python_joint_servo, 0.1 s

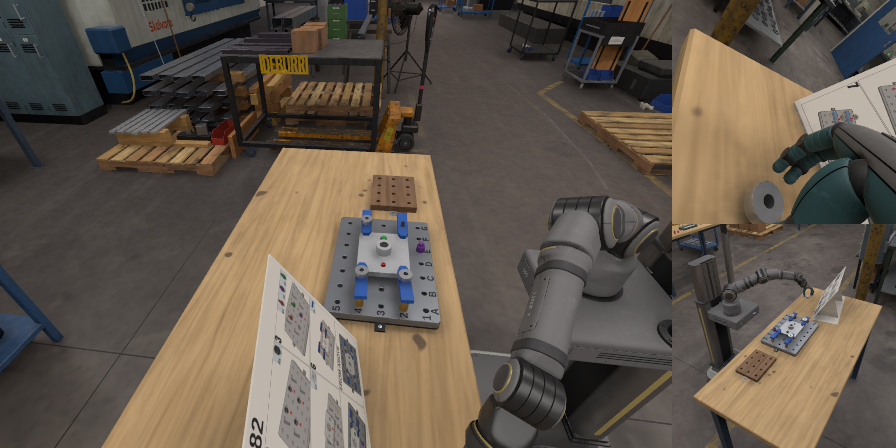R joints -34 59 34 58 -45 36 24, 450 505 26, 0 0 -100, 65 76 0, 46, tips 12 10 104, 20 68 106, 5 69 105. Torso joints 506. Base. Camera 597 641 633, 11 -78 -61, -99 -13 -1
arm.servo_j([-0.602, 1.021, 0.586, 1.020, -0.793, 0.620, 0.426])
arm.gripper.move(0.046)
arm.move_thumb(0.012, 0.010, 0.104)
arm.move_index(0.020, 0.068, 0.106)
arm.move_middle(0.005, 0.069, 0.105)
torso.move(0.506)
base.move(0.000, 0.000, 0.000)

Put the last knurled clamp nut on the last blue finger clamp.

arm.servo_j([-0.604, 1.035, 0.573, 1.027, -0.800, 0.598, 0.436])
